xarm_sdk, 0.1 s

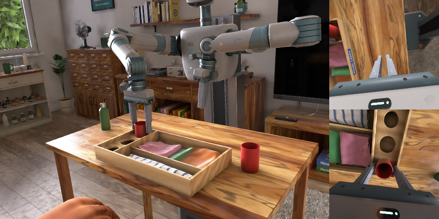R 672 21 71, 0 0 -100, 0 -100 0, 72. L 439 170 132, 0 -17 -99, -100 0 0, 16. Base. Camera 1425 802 460, -73 -63 -28, -64 77 -6
right.set_servo_cartesian([672.3, 20.6, 70.8, -179.8, -0.1, -0.3])
right.set_gripper_position(476)
left.set_servo_cartesian([439.0, 170.2, 132.2, -179.9, -9.7, -90.0])
left.set_gripper_position(107)
base.move(0.0, 0.0, 0.0)

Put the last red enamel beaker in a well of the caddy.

right.set_servo_cartesian([672.8, 20.7, 74.6, -179.8, 0.0, -0.3])
left.set_servo_cartesian([441.7, 172.6, 132.3, -179.9, -9.6, -90.9])
left.set_gripper_position(372)
base.move(-0.1, -0.1, 0.0)
